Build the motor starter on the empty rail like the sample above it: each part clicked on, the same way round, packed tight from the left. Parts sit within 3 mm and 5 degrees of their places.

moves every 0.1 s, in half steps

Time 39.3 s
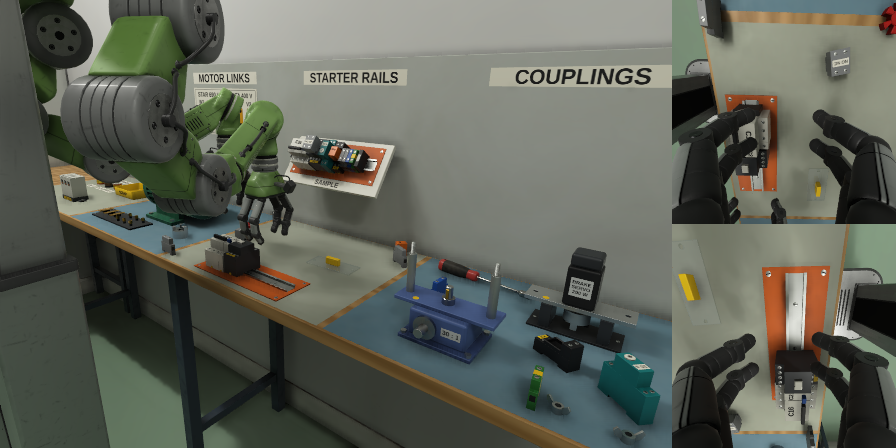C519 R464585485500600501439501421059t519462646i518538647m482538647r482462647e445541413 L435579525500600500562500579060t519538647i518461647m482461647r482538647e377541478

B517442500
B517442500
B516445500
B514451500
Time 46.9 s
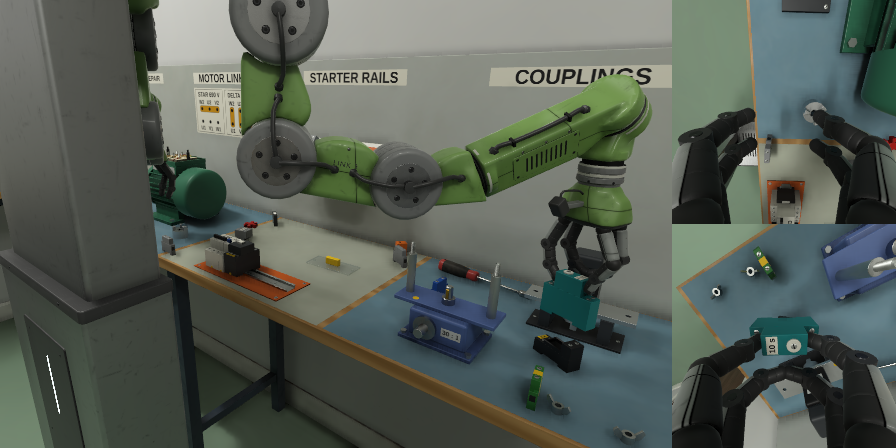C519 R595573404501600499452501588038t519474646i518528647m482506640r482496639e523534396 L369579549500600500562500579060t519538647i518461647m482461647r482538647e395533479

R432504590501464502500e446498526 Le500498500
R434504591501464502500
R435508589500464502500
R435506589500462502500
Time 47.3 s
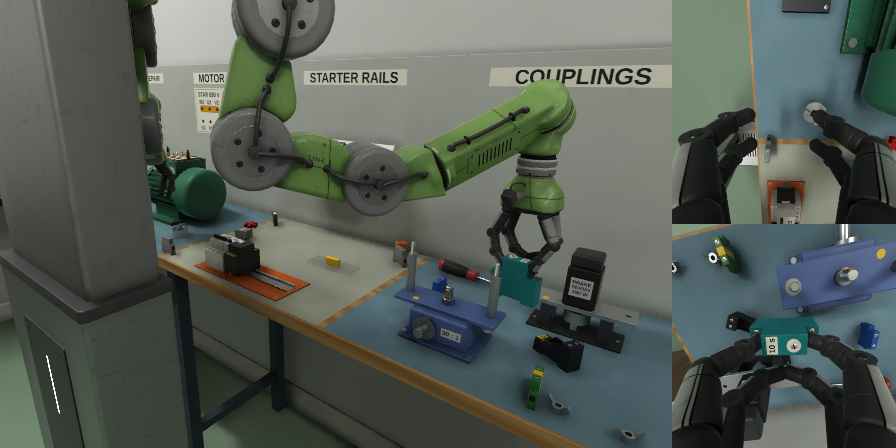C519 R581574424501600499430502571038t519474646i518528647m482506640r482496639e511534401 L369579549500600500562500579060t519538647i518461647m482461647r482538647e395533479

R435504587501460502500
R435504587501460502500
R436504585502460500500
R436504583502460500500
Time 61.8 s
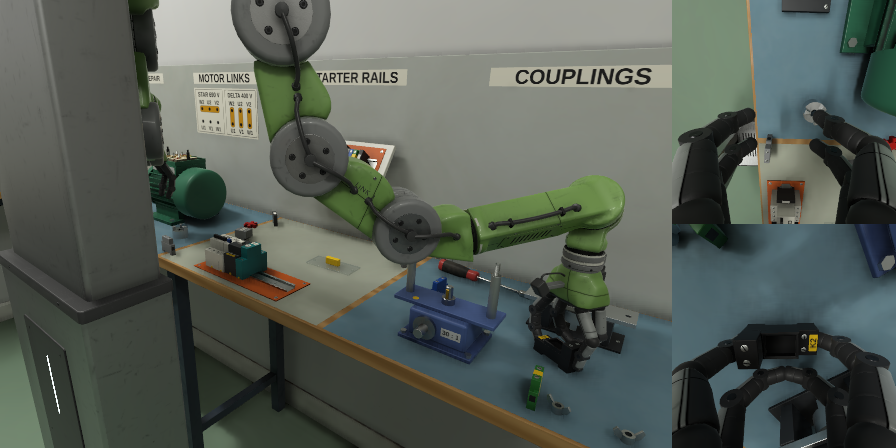C519 R600608409500600500466500594067t519456646i518538646m482505638r482496638e524551398 L369579549500600500562500579060t519538647i518461647m482461647r482538647e395533479

R496486501
R491464502502498499500
R489446503500494498500
R484438504500490500500
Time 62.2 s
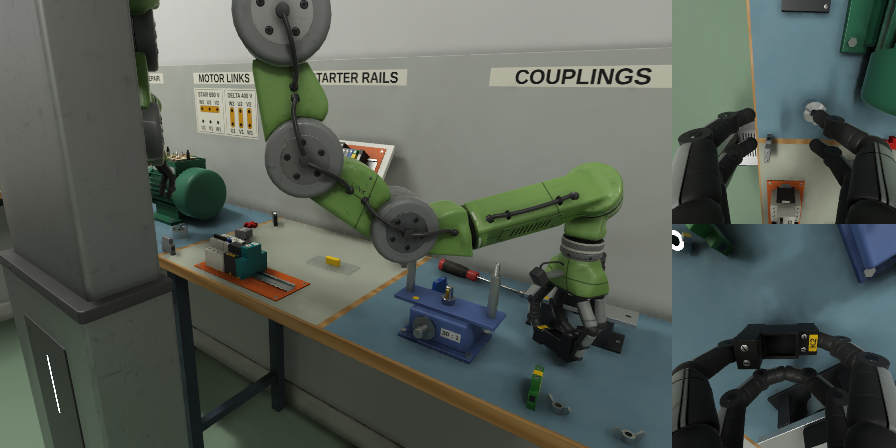C519 R599602410501600500464500593067t519456646i518538646m482505639r482496638e523550398 L369579549500600500562500579060t519538647i518461647m482461647r482538647e395533479

R484444508500488502500
R486458507500488502500
R480460516500488500500
R466454531500482500500
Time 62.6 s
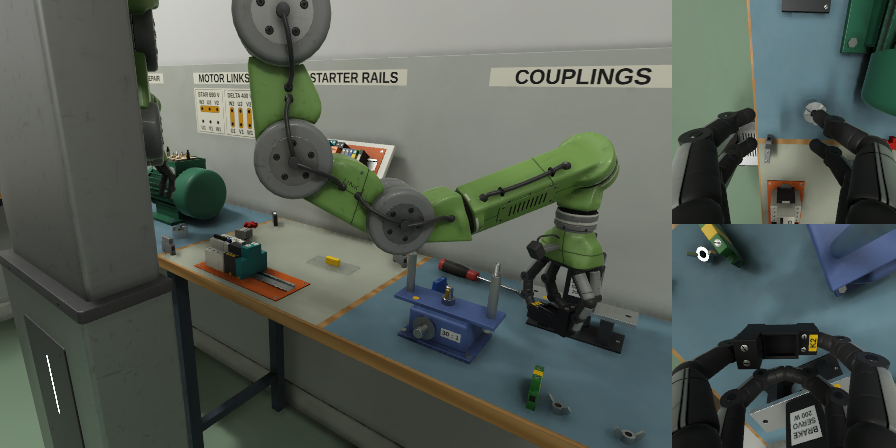C519 R595591412501600500456500590067t519456646i518538646m482505639r482496638e521547399 L369579549500600500562500579060t519538647i518461647m482461647r482538647e395533479

R451456548500476502500
R438468567500470502500
R431482580500464500500
R430492583501462502500
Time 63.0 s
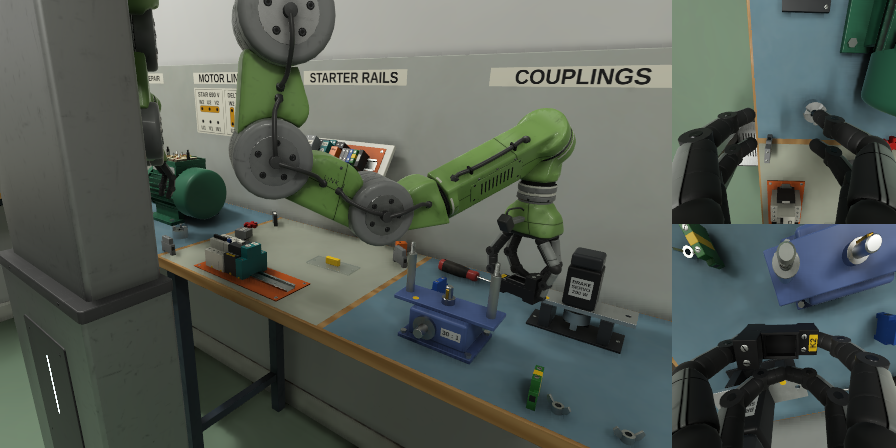C519 R583584426501600500437501578067t519456646i518538646m482505639r482496638e513546403 L369579549500600500562500579060t519538647i518461647m482461647r482538647e395533479

R432498582501460502500
R433500580500460502500
R433500580500458500500
R435500579502458500500
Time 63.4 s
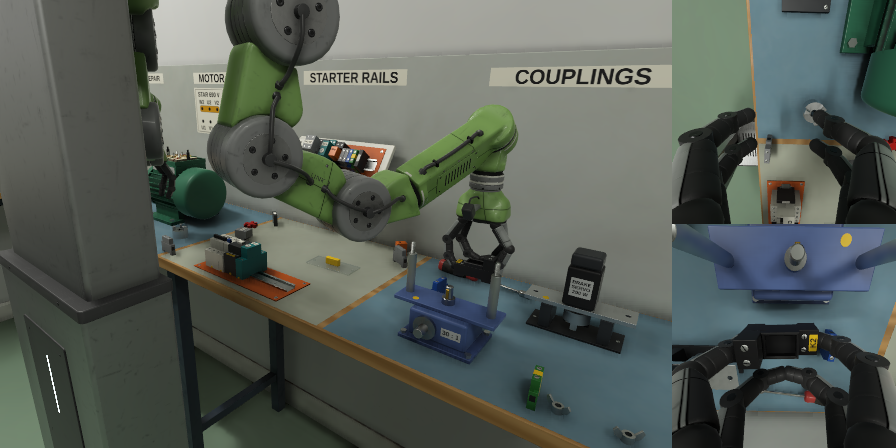C519 R568584444501600500417501555067t519456646i518538646m482505639r482496638e505546406 L369579549500600500562500579060t519538647i518461647m482461647r482538647e395533479

R434500576501458502500
R430500573501456502500
R424502566502456500500
R418506556502456500500
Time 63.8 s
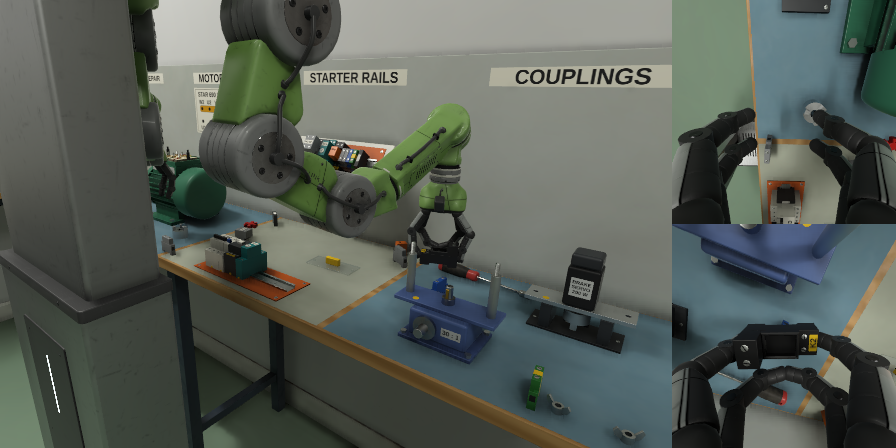C519 R553585461501600500403501525067t519456646i518538646m482505639r482496638e500546409 L369579549500600500562500579060t519538647i518461647m482461647r482538647e395533479

R411508544502456500500
R405512532500456502500
R403514523500456502500
R403514517502456500500
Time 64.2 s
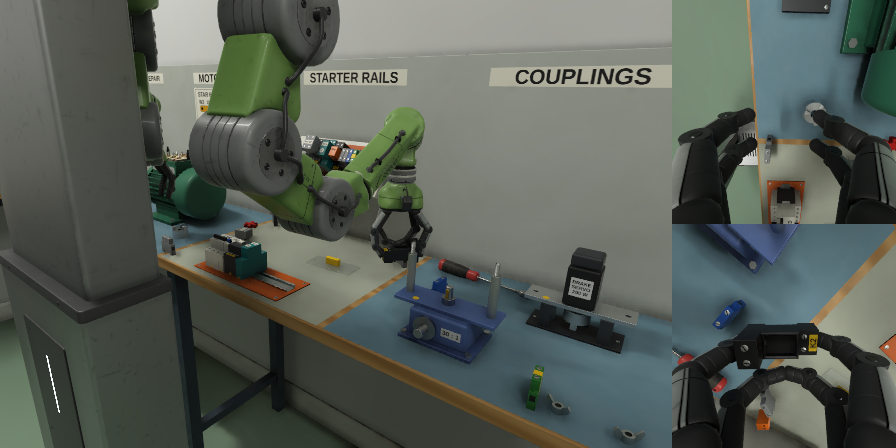C519 R532587469501600500400501491067t519456646i518538646m482505639r482496638e492548407 L368579549500600500562500579060t519538647i518461647m482461647r482538647e395533479

R402516515502458500500
R398516514500458502500
R398516514500460502500
R398516514501460502500
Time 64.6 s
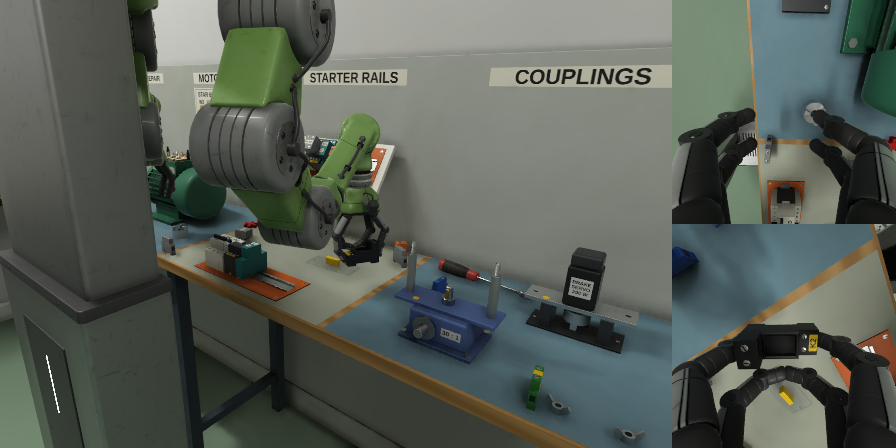C519 R510591473501600500408501460067t519456646i518538646m482505639r482496638e486550402 L368579549500600500562500579060t519538647i518461647m482461647r482538647e395533479

R398516514501462502500
R398516514500464502500
R393516515500466502500
R393516517501468502500
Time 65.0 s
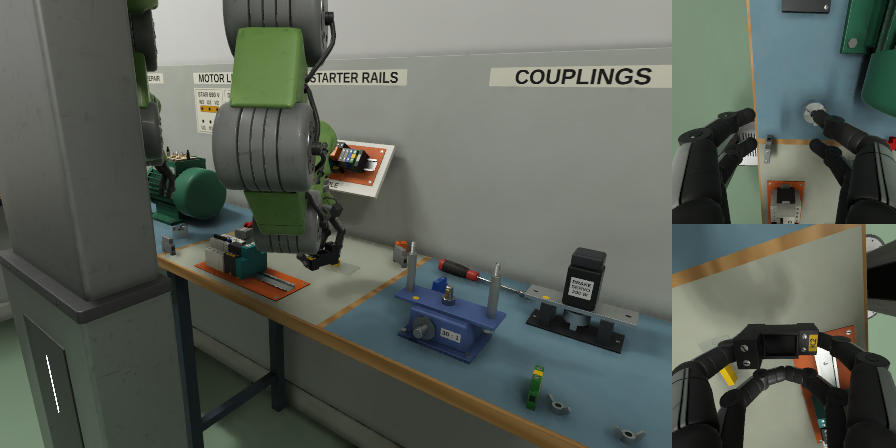C519 R487595476501600500423501436066t519456646i518538646m482505639r482496638e483552402 L368579549500600500562500579060t519538647i518461647m482461647r482538647e395533479

R395518515501470502500
R397522516501474502500i501431455m500465472
R412526513501482502500i501431455
R439526512501492502500i501431455
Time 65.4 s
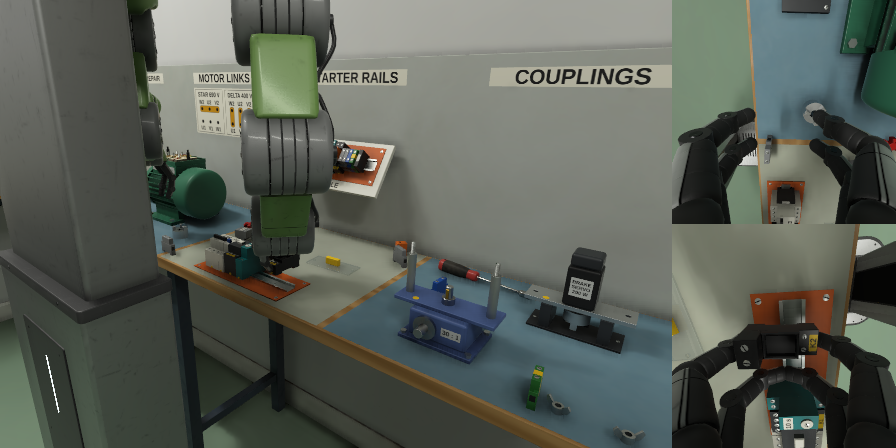C519 R465600480501600500437501423066t519456646i518538646m482505639r482496638e480554406 L368579549500600500562500579060t519538647i518461647m482461647r482538647e395533479

R465520508500498502500i501431455
R487510503i501431455
R499502498502500500500i501431455
Ri502431455
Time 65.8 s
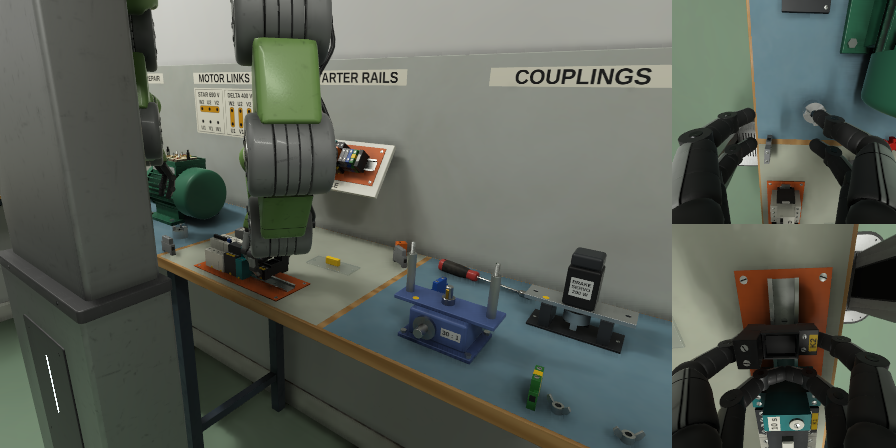C519 R460603481500600500438500422066t519456646i518538646m482505639r482496638e479555407 L368579549500600500562500579060t519538647i518461647m482461647r482538647e395533479

Ri502431455
Rm500506506r500493506
Rm500525509r500475509
Ri500431454m500526508r500474508
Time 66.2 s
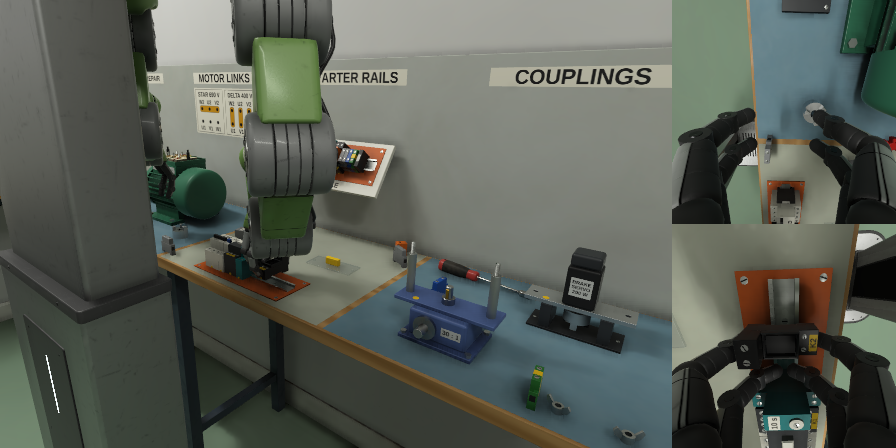C519 R460603481500600501438501422066t519456646i518538646m482517645r482484645e479555407 L368579549500600500562500579060t519538647i518461647m482461647r482538647e395533479

Rm500527506r500473506
Rm500528502r500472503
Rm500527500r500473500
Rm500523499r500477499
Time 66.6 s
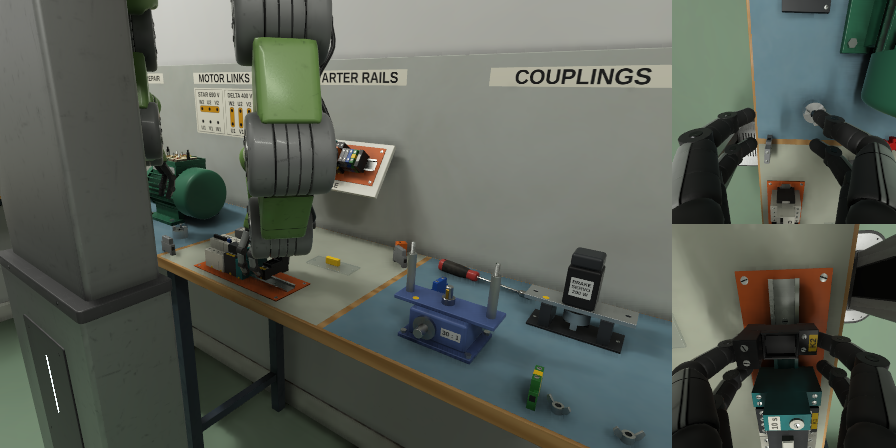C519 R460603481500600501438501422066t519456646i518538646m482550649r482451649e479555407 L368579549500600500562500579060t519538647i518461647m482461647r482538647e395533479

Rm500517499r500483499
Rm500512500r500489500
hold
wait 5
R502498499
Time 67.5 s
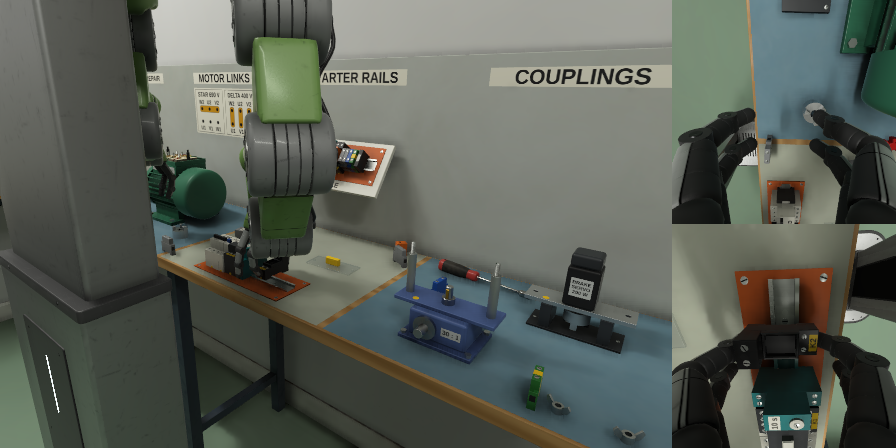C519 R460603481500600501438501422066t519456646i518538646m482566649r482437648e479555407 L368579549500600500562500579060t519538647i518461647m482461647r482538647e395533479

hold
hold
hold
R489502503
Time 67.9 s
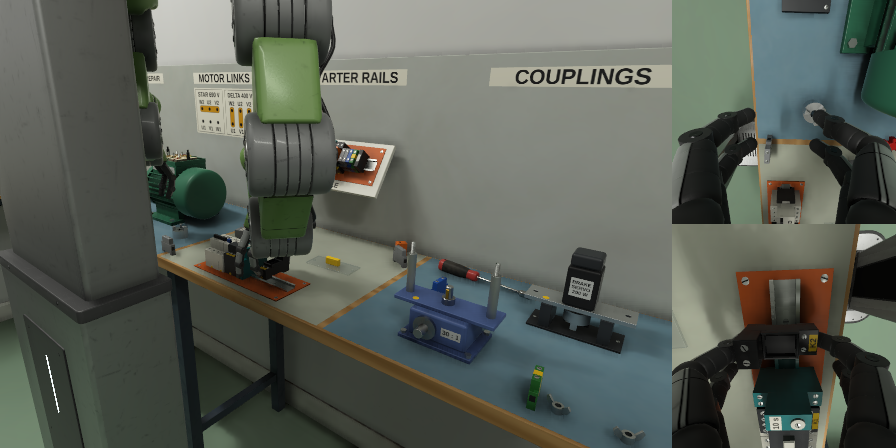C519 R461603481500600501438501422066t519456646i518538646m482566649r482437648e479555407 L368579549500600500562500579060t519538647i518461647m482461647r482538647e395533479

R477504511500498502500
R469506515
R469506517
R469506515501498502500
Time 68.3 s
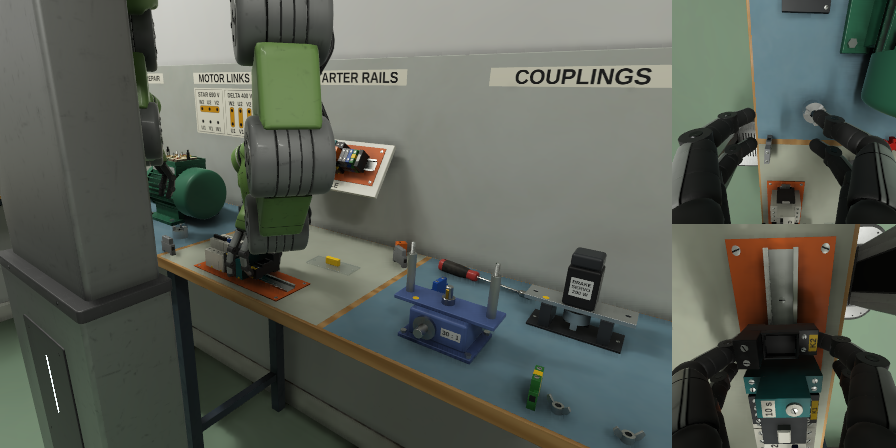C519 R454604485500600500438500421066t519456646i518538646m482566649r482437648e477555412 L368579549500600500562500579060t519538647i518461647m482461647r482538647e395533479

R477504511
R486504505
R496506501
R500508498
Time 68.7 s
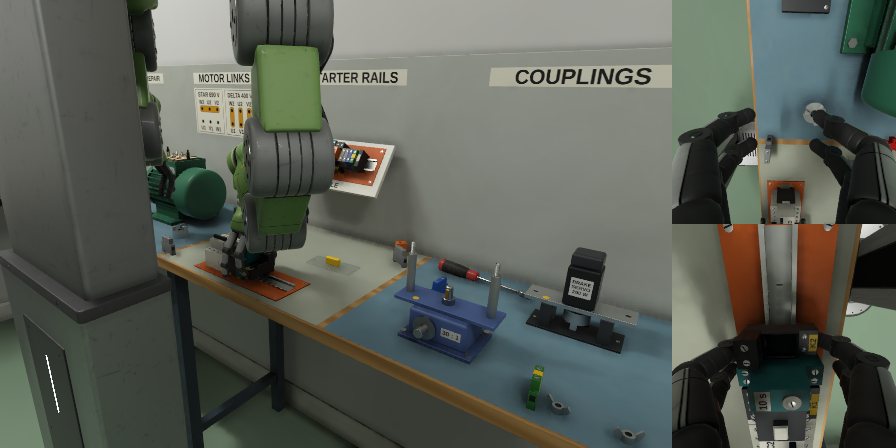C519 R451606487499600500439500421066t519456646i518538646m482566649r482437648e476556414 L368579549500600500562500579060t519538647i518461647m482461647r482538647e395533479

R501508496
R500510498
R501514496
R501518496
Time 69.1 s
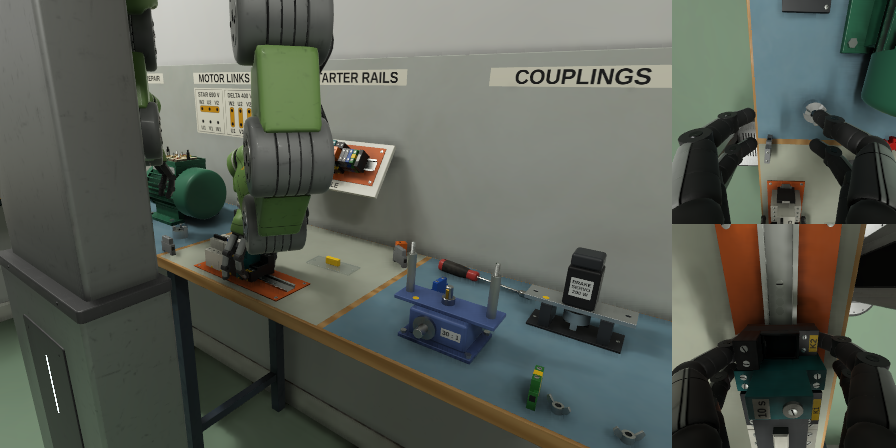C519 R451607487499600501439500421066t519456646i518538646m482566649r482437648e476556414 L368579549500600500562500579060t519538647i518461647m482461647r482538647e395533479

R501524496
R501530496
R501532494
R501530494
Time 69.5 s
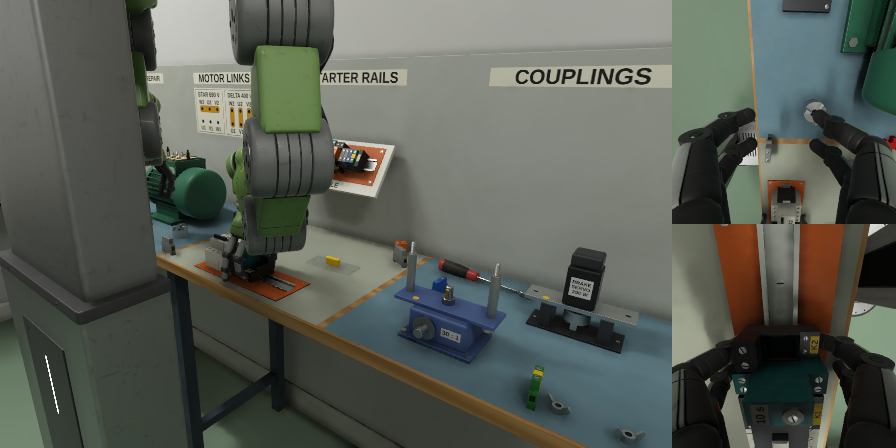C519 R451608487500600502439501421066t519456644i518538643m482566649r482437648e475556414 L368579549500600500562500579060t519538647i518461647m482461647r482538647e395533479

hold
R503518495
R503508495
R503500495
R501494496
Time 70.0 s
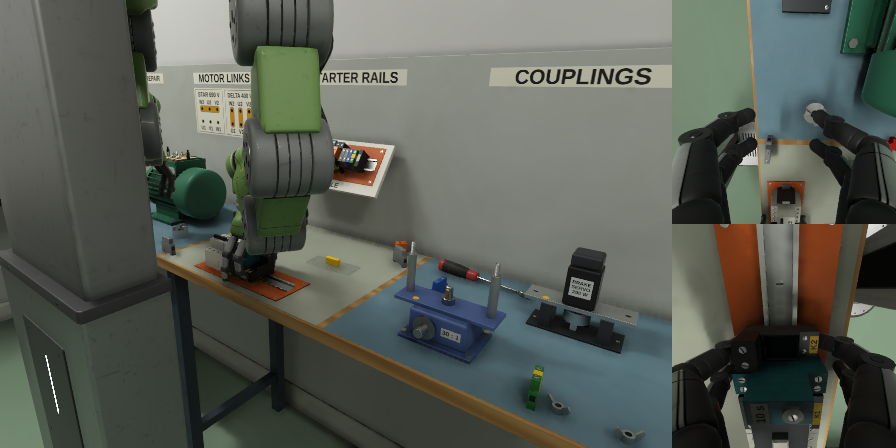C519 R451608487500600501439500421066t519456644i518538643m482566649r482437648e475556414 L368579549500600500562500579060t519538647i518461647m482461647r482538647e395534479

R501492496
hold
hold
R501494496
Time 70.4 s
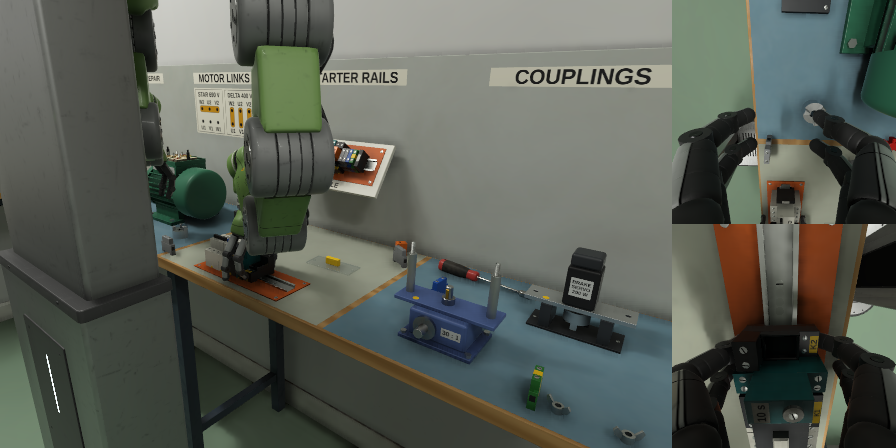C519 R451608487499600501439500421066t519456644i518538644m482566649r482437648e476556413 L368579549500600500562500579060t519538647i518461647m482461647r482538647e395533479

Rt500545486i500442473m500506498r500493499
R501496496t500516499i500477497m500502500r500498500
Rt500499500i500500501m500499500r500501500
R501500496t500499499i500501499m500499501r500502500
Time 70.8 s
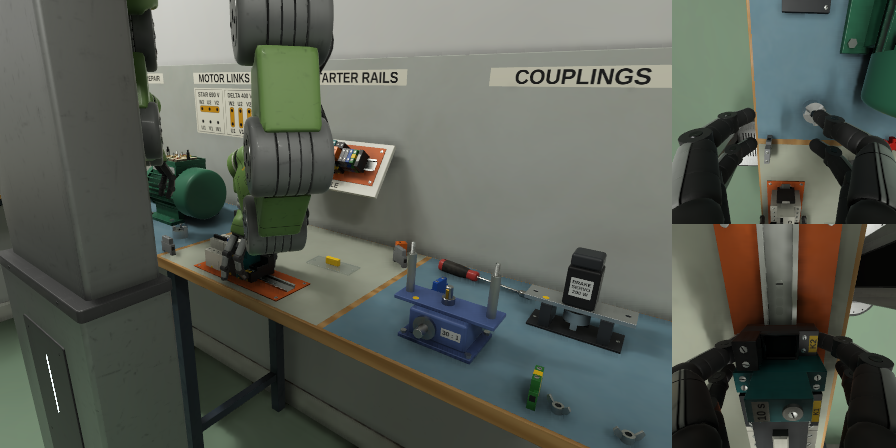C519 R451607487498600501439500421069t519454645i518539645m482568648r482434648e476556413 L368579549500600500562500579060t519538647i518461647m482461647r482538647e395533479

Rt500499499i500501499
Rm500499500r500501500
Rt499497503i500499502m500499498r500501498
R500500498t499496503m500494498r500506498
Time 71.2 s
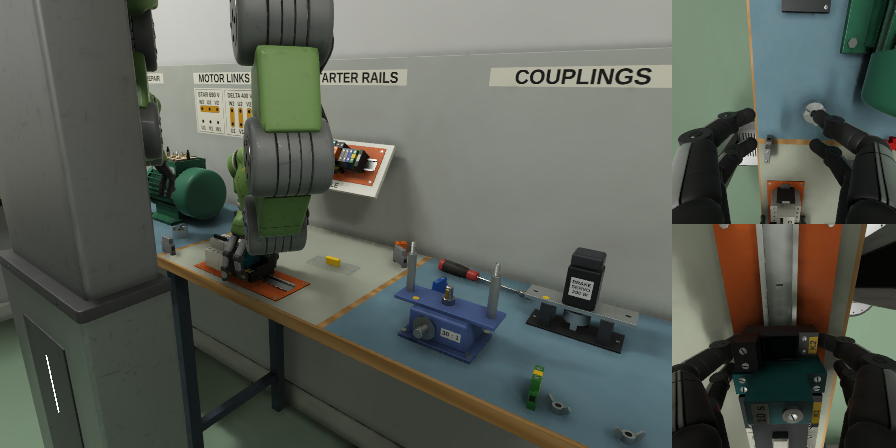C519 R451608487499600501439500421073t519452644i518541645m482566648r482436648e476556413 L368579549500600500562500579060t519538647i518461647m482461647r482538647e395533479

Ri500499502m500493498r500508499
R503496497t500497501m500491499r500504500
R512478493t500497500m500496499r500505500
R528462486500498500500t500498500m500495500r500504500
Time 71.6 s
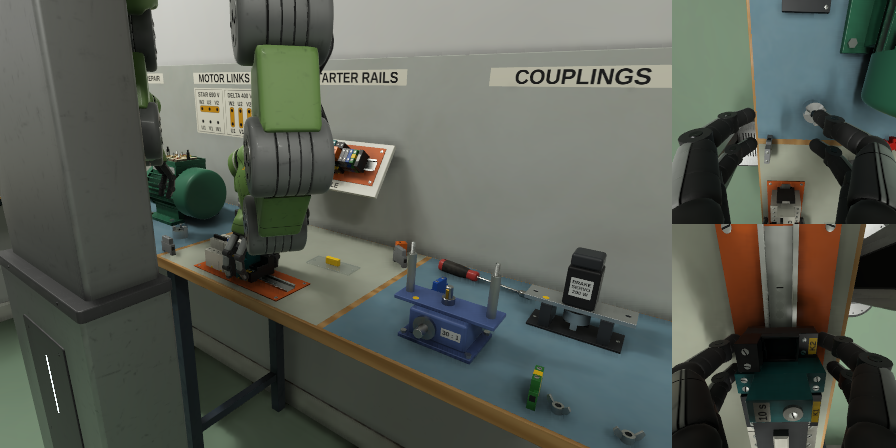C519 R452607486499600501439500421078t519448647i518541647m482558647r482443647e476556413 L368579549500600500562500579060t519538647i518461647m482461647r482538647e395533479

R558456475500490500500t499500500i500512500m500496500r500504500
R584456467500482500500t500501500i500514500
R597464465499476498500i500511500
R604474464499470498500i500503500
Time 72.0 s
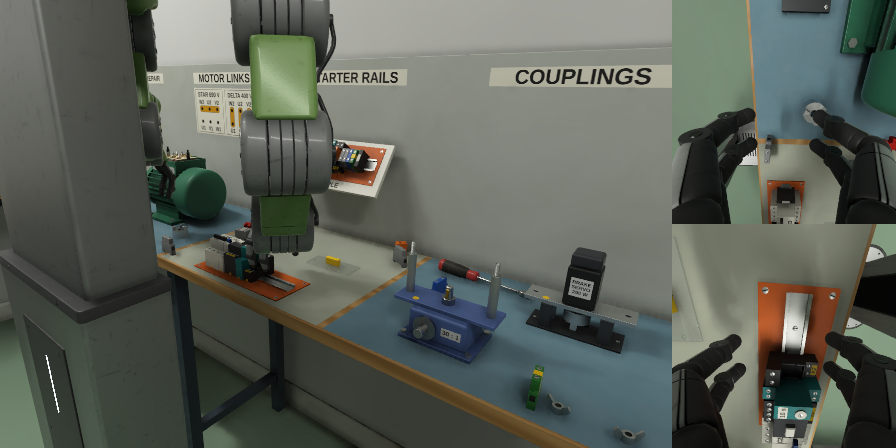C519 R468597480498600501449500414091t518447647i518553647m482554646r482447647e480553406 L369579549500600500562500579060t519538647i518461647m482461647r482538647e395533479

R608480471500464498500
R608482482500462498500
R606486498499460498500
R603490515499458498500
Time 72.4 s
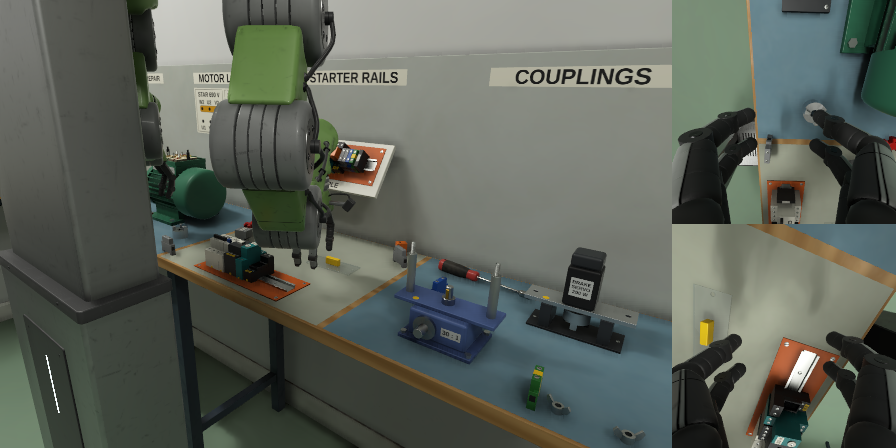C519 R492593477498600501474500403090t519447647i518553647m482553646r482447647e484549402 L368579549500600500562500579060t519538647i518461647m482461647r482538647e395533479

R598494537499458498500
R592498552501460496500
R590500560501460496500
R589502564500460498500
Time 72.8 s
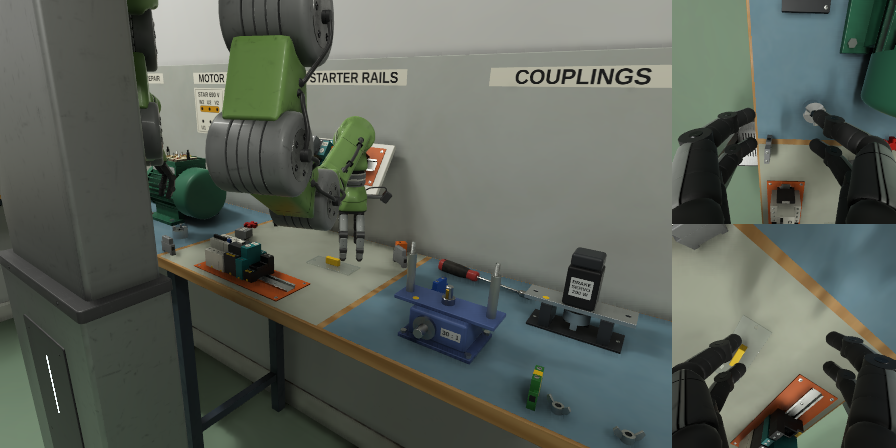C519 R512593487499600500505500400090t519447647i518553647m482553646r482447647e490545415 L368579549500600500562500579060t519538647i518461647m482461647r482538647e395533479

R588502567502462499500
R588502567502466499500
R585504564502470499500
R578506559502476499500
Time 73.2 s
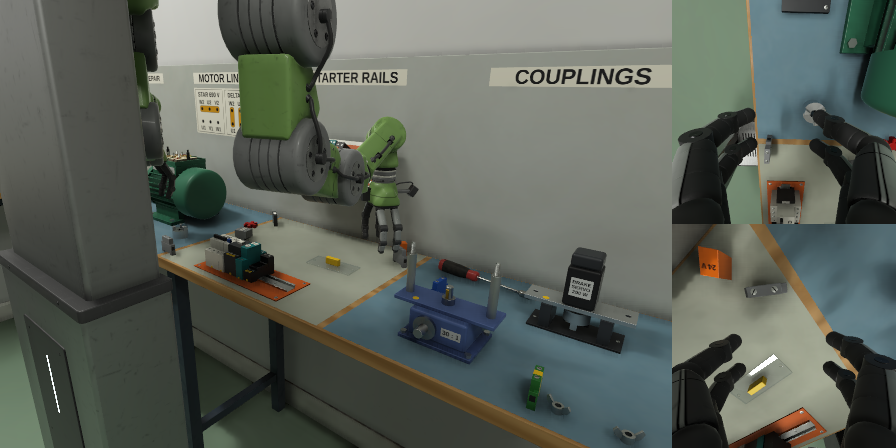C519 R531594502499600499530499405090t519447647i518553647m482553646r482447647e500539432 L368579549500600500562500579060t519538647i518461647m482461647r482538647e395533479

R557512543502486499500
R536514528502494499500
R516510512
R504502501
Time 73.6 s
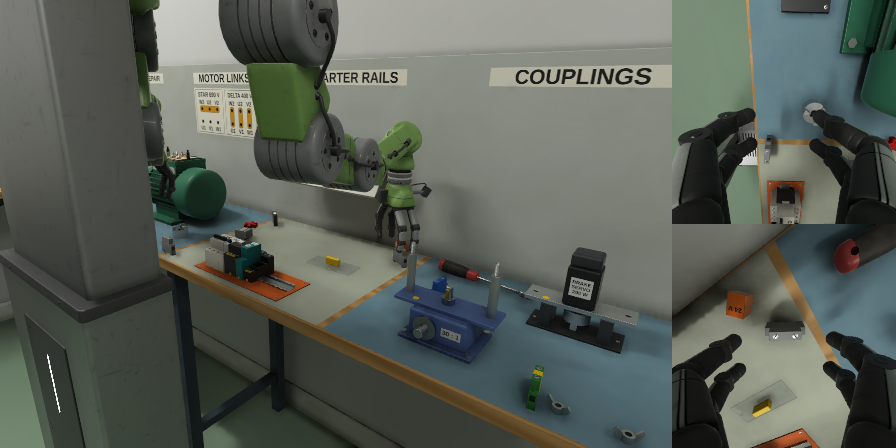C519 R540596509499600499537500407090t519447647i518553647m482553646r482447647e506536440 L369579549500600500562500579060t519538647i518461647m482461647r482538647e395533479

hold
hold
R500504498500500498500t500503500i500498500m500497500r500503500
R501510496t500509500i500493500m500491500r500508500
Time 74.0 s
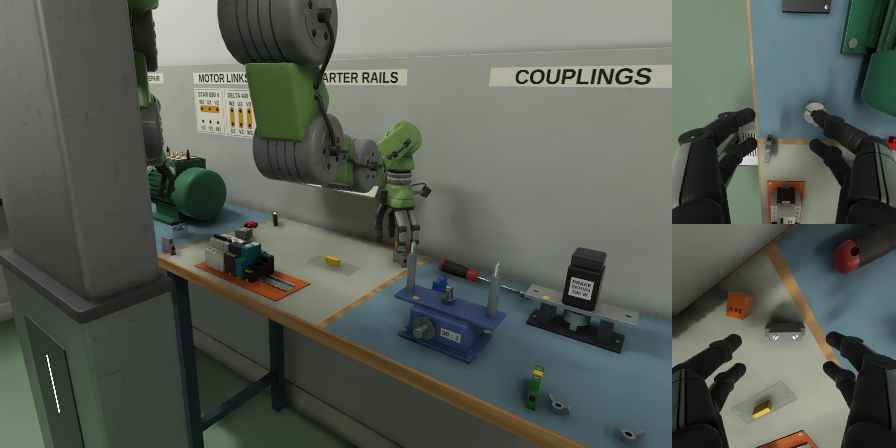C519 R540597509500600500537500407089t519448647i518553647m482553646r482447647e505536439 L368579549500600500562500579060t519538647i518461647m482461647r482538647e395533479

R501512496t500512500i500489500m500488500r500512500
R501510496i500489500m500488500r500512500
R501508496t500505500i500489500m500488500r500512500
R501508496t500503500i500489500m500488500r500512500
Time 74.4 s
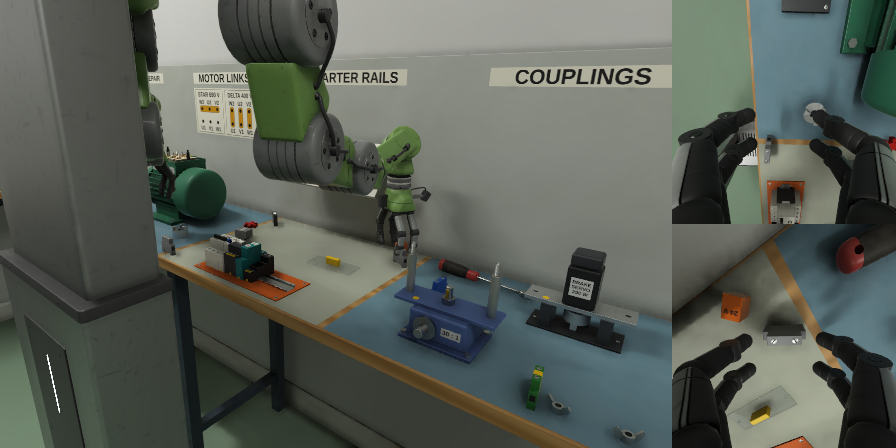C519 R540599509501600500537500407066t519459647i518541647m482539646r482460647e505537439 L368579549500600500562500579060t519538647i518461647m482461647r482538647e395533479

R501508496t500504500i500488500m500488500r500512500
R500508498t500509500i500488500m500488500r500512500
R500506498t500512500i500487500m500488500r500512500
R500504498t500512500i500487500m500488500r500512500
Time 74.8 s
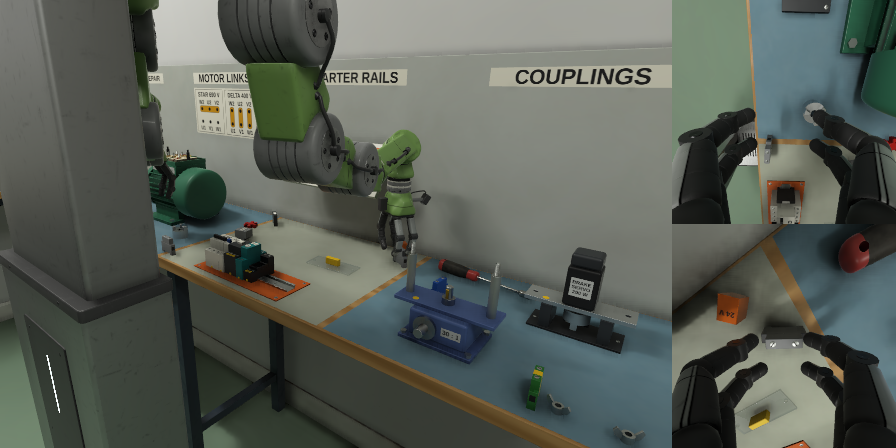C519 R540601509500600500537500407043t519468647i518527647m482525647r482474647e505538439 L368579549500600500562500579060t519538647i518461647m482461647r482538647e395533479

R501504496t500512500i500494500m500495500r500505500
R499504496t500499500i500499499m500495500r500505500
R499504496t500513496i500478492m500483493r500518493
Rt500526489i500459479m500465481r500535481
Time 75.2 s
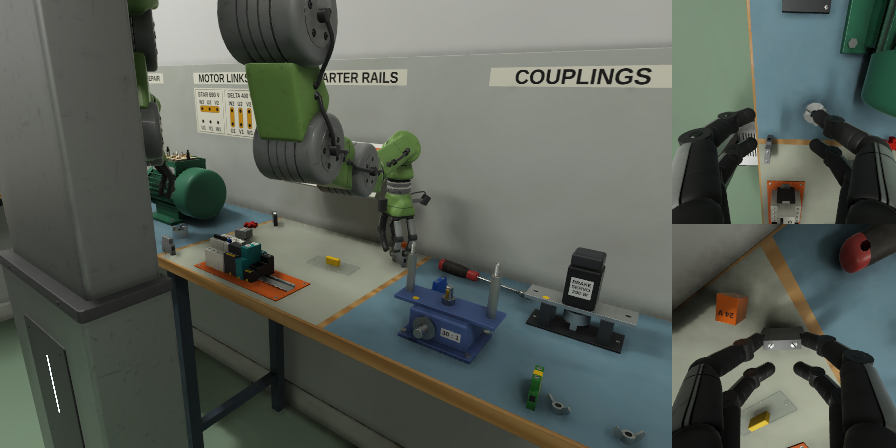C519 R540602508501600500537500407036t519472647i518524647m482515646r482485646e505538439 L368579549500600500562500579060t519538647i518461647m482461647r482538647e395533479

Rt500538481i500449467m500458470r500543469
Rm500469478r500531477
R501496496t500538481i500449467m500469478r500532477
R503480488500502500500r500531478
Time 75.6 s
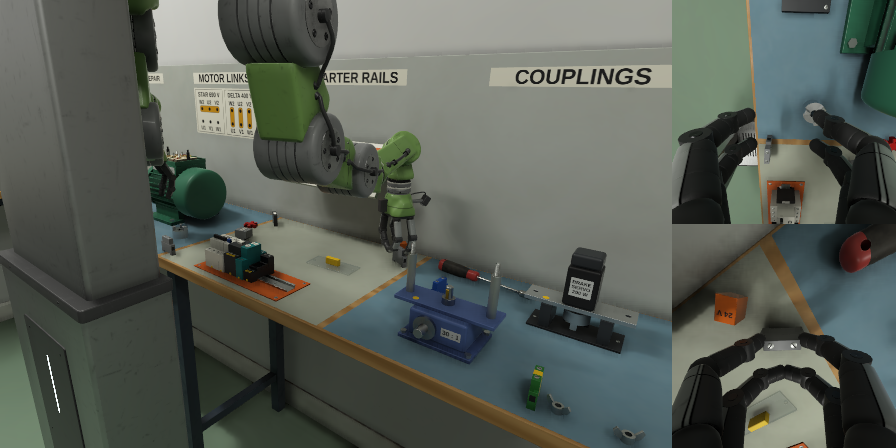C519 R540602508500600500537500407033t519474646i518523646m482505640r482495641e505538439 L368579549500600500562500579060t519538647i518461647m482461647r482538647e395533479

R505462481
R506462477500504500500
R504468474500508500500
R494468466500512500500
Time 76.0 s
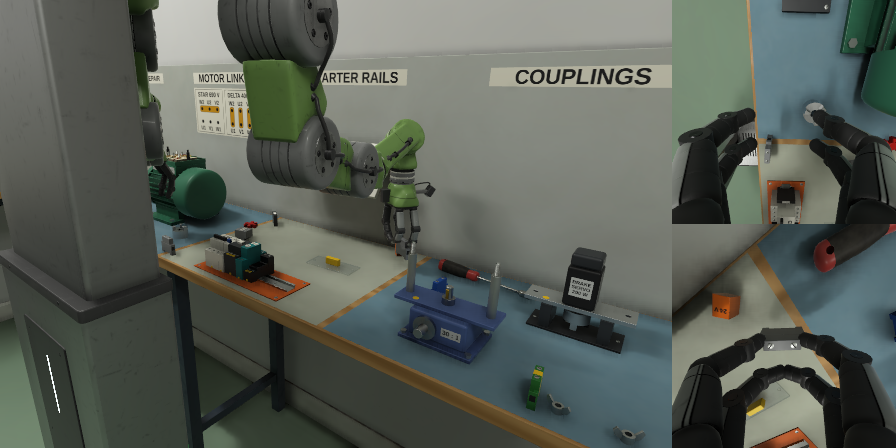C519 R541594503501600500532500405033t519474646i518523646m482505640r482495641e505537435 L368579549500600500562500579060t519538647i518461647m482461647r482538647e395533479

R484466457500514500500
R477470459500514500500
R475478467500512502500
R468484471498512501500
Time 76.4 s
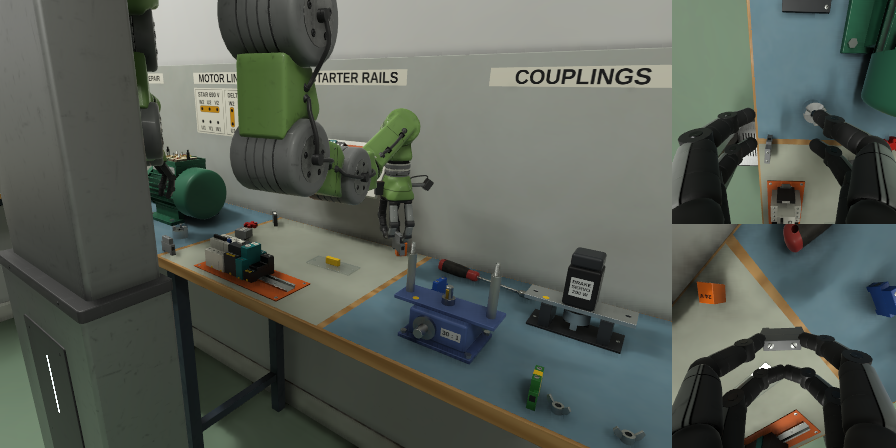C519 R536588495501600501522501403033t519474646i518523646m482505640r482495641e501539428 L368579549500600500562500579060t519538647i518461647m482461647r482538647e395533479

R455484472498516500500
R433486471500526500500
R413488470500534502500
R402492473500538502500
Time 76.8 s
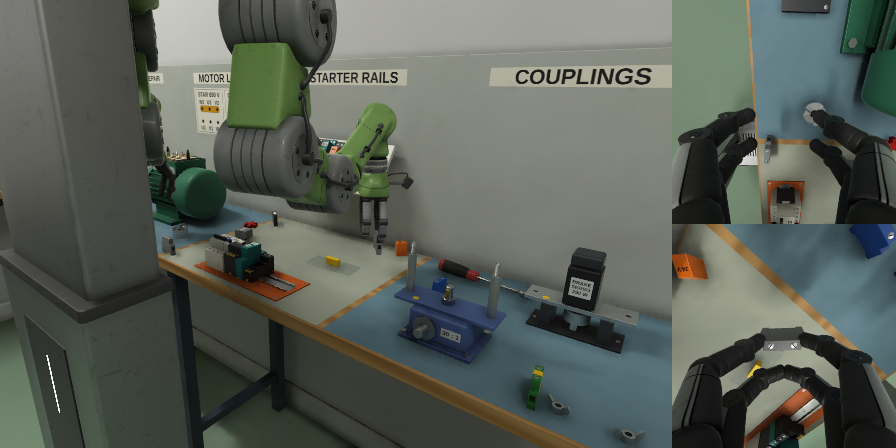C519 R520585490501600501501501400033t519474646i518523646m482505640r482495641e494541420 L368579549500600500562500579060t519538647i518461647m482461647r482538647e395533479

R396496480500540502500
R393500484500542502500
R392502485500542502500
R392504485500540502500
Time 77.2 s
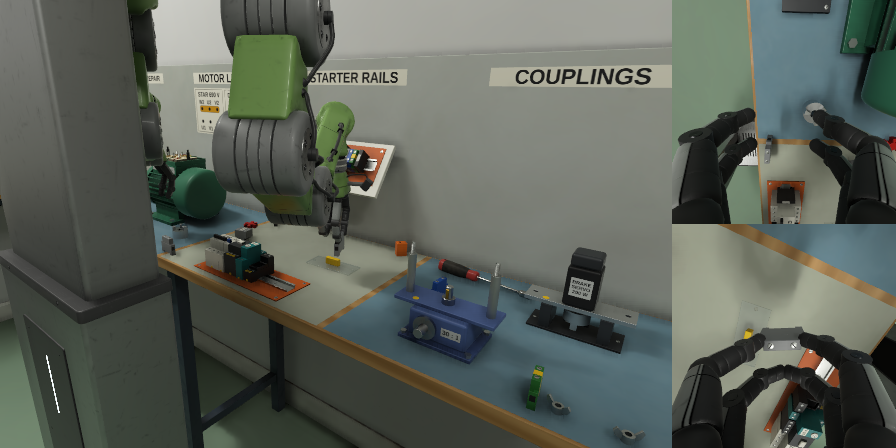C519 R496585487501600501471501404033t519474646i518523646m482505640r482495641e486545414 L368579549500600500562500579060t519538647i518461647m482461647r482538647e395533479

R393502484500540502500e475506484
R391500483500538502500e478500488
R389502483500534502500e479500493
R392504485500530502500e480502499
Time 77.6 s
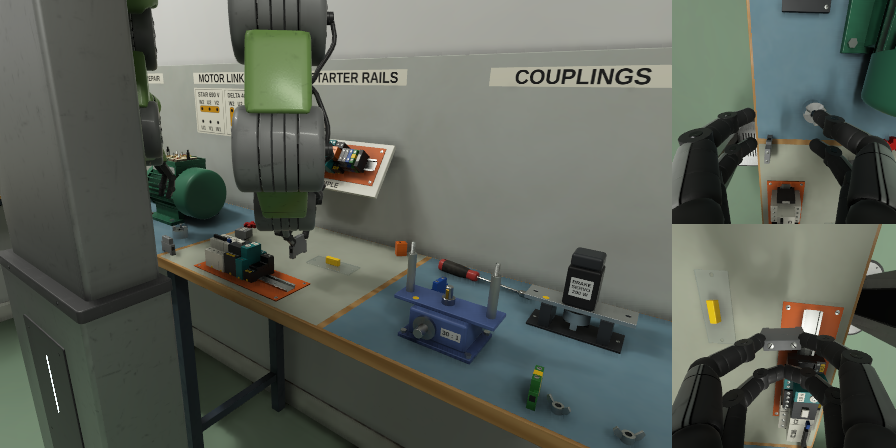C519 R473586484501600500446501416033t519474646i518523646m482505640r482495641e481546410 L368579549500600500562500579060t519538647i518461647m482461647r482538647e395533479

R400508487500524502500e481504501
R424516491499514504500
R450520496501506504500
R476514498501502502500
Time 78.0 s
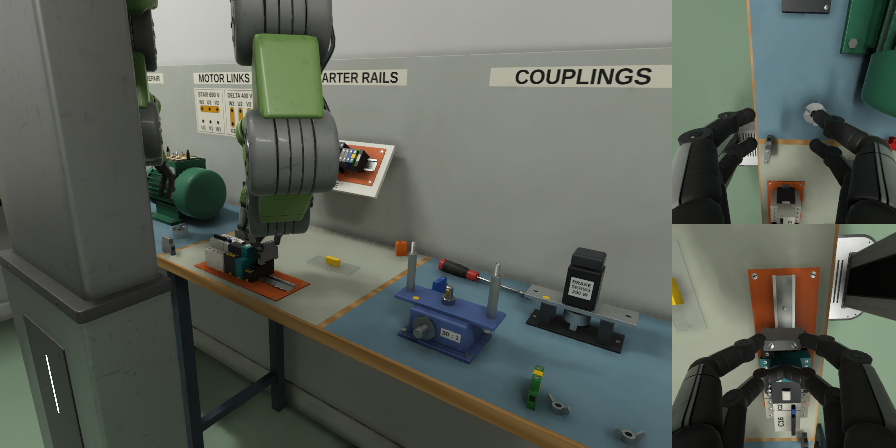C519 R458589482500600500438500422033t519474646i518523646m482505640r482495641e478548411 L368579549500600500562500579060t519538647i518461647m482461647r482538647e395533479

hold
hold
hold
Rm500489497r500511496
Rm500517506r500483506
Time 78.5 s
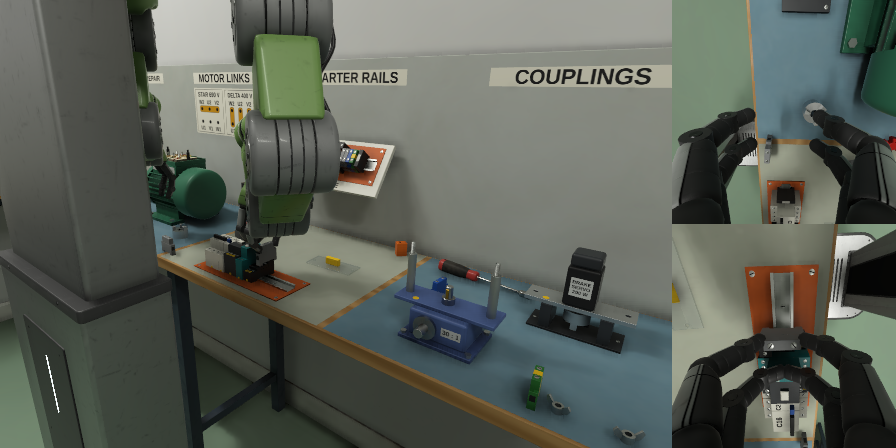C519 R458590482500600500438500422033t519474646i518523646m482505641r482495641e477548411 L368579549500600500562500579060t519538647i518461647m482461647r482538647e395533479

Rm500519506r500481506
R500498498m500520506r500480506
Rm500520504r500480504
Rm500521502r500479502
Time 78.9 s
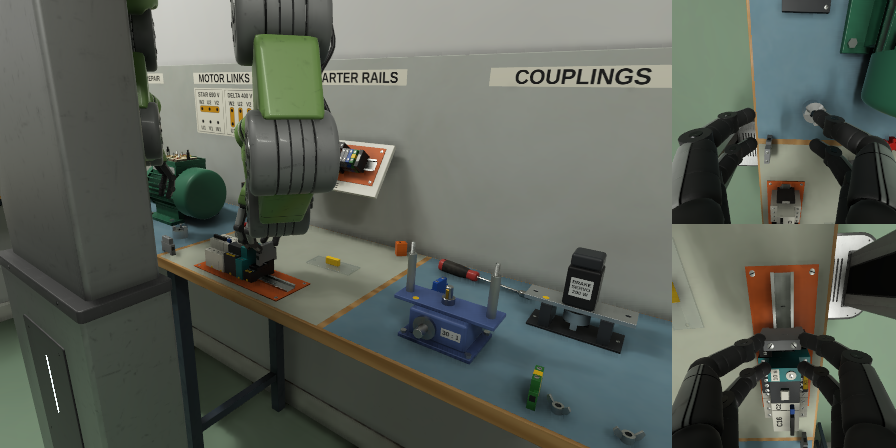C519 R458589482500600500438500422033t519474646i518523646m482526648r482474648e477548411 L368579549500600500562500579060t519538647i518461647m482461647r482538647e395533479

Rm500521501r500479501
Rm500521500r500479500
Rm500519499r500481499
Rm500515499r500484499
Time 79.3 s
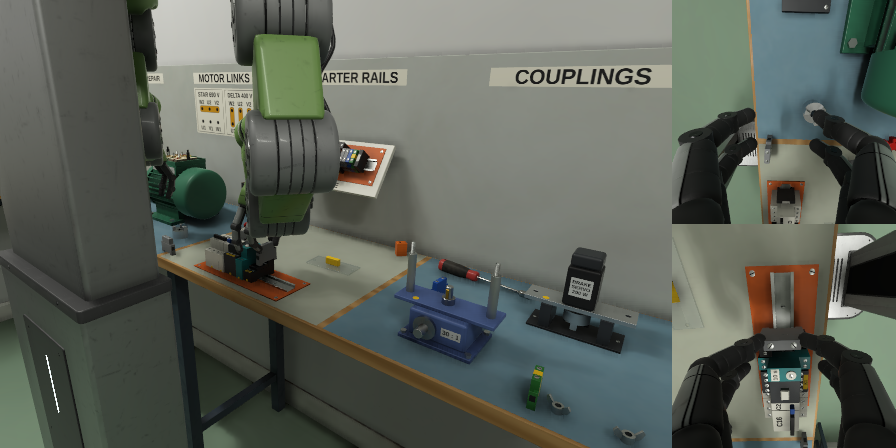C519 R458589482500600500438500422033t519474646i518523646m482551649r482449649e477548411 L368579549500600500562500579060t519538647i518461647m482461647r482538647e395533479

hold
hold
R498510500
R498522500
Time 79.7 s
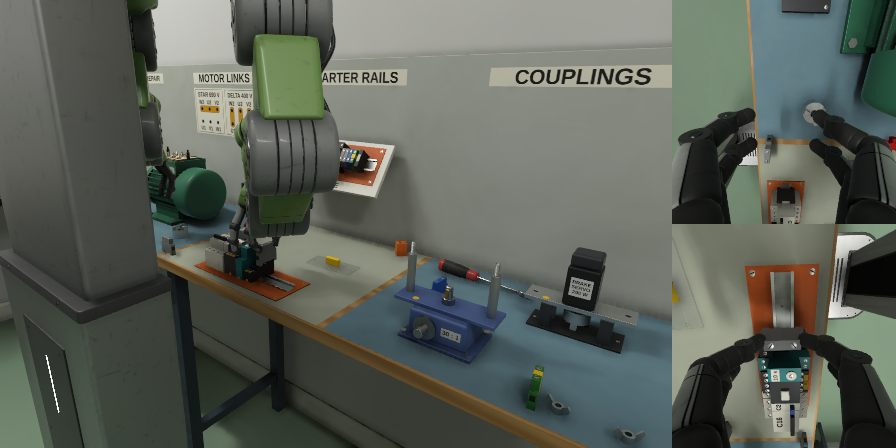C519 R457590483500600500438500421033t519474646i518523646m482560649r482439649e477549411 L368579549500600500562500579060t519538647i518461647m482461647r482538647e395533479

R498528500
R496528499500500500500
R496526499498500501500
R496524499
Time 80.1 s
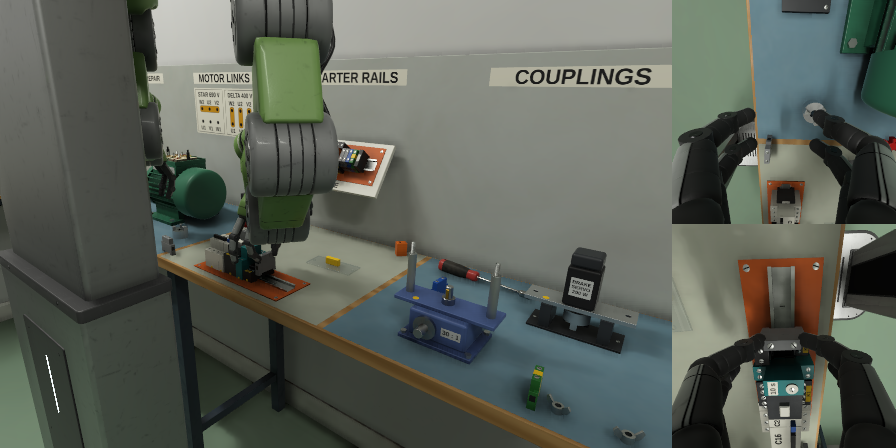C519 R457597483500600499438499421033t519474646i518523646m482560649r482439649e477551411 L368579549500600500562500579060t519538647i518461647m482461647r482538647e395533479

R498516500
R500510498
R500508498
R501508496
